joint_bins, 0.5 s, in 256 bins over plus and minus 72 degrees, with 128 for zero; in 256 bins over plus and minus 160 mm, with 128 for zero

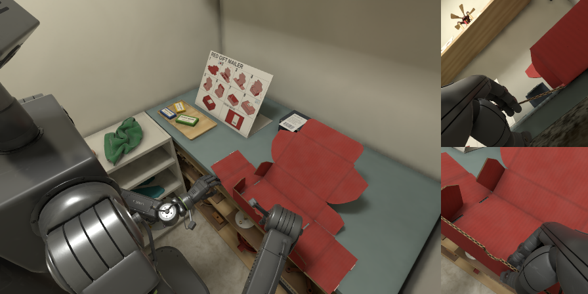R joints -2 39 -4 114 51 -75 25, 427 -245 826, -23 37 -90, 97 6 -22, 0, tips 14 27 103, 17 36 103, 4 37 103, -11 38 102, -23 40 92. L joints -3 10 -58 90 -99 -56 104, 418 -24 787, 83 -5 -55, -55 3 -83, 28, tips 13 -18 104, 17 -57 105, 4 -61 105, -10 -62 102, -23 -63 92. Torso joints 731. Base. Camera 124 -425 1488, 45 55 -70, 74 -67 -6

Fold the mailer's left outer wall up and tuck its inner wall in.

128 128 128 128 128 128 128 0 128 128 128 128 128 128 128 129 128 129 126 127 128 128 128 133 131 136 160 199 144 59 100 128 128 128 128 127 128 128 128 128 128 128 128 128 128 128 128 128 128 128
